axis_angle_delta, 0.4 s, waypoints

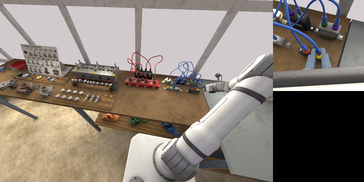R 628 -299 83, 62 31 -72, 44 -90 -1, 11. Base. Head 10 50. Camera 0 163 672, 63 11 -77, 17 -98 0

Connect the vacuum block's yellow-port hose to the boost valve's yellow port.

position: -0.3 0.1 -1.8; rotation: 0.28 -0.96 -0.02 0.4; gripper: 0.0
base: 0.0 0.0 0.0
head: -0.1 0.0
